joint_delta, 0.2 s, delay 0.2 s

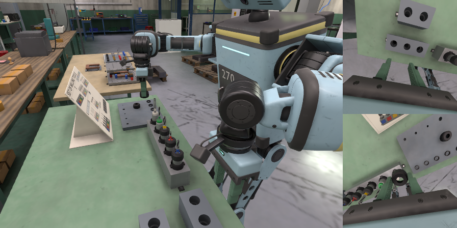R joints 98 43 -80 109 -90 98 -100, 436 -194 1060, -1 0 -100, -26 -97 1, 40. L joints 131 76 -119 116 -84 87 -142, 378 401 1057, 0 0 -100, -1 -100 0, 46. Torso joints 500. Base. Camera 592 655 1413, -28 -83 -48, -95 32 1

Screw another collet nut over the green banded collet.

R513414511516512518205490 L501501501501500501500500 B500500500
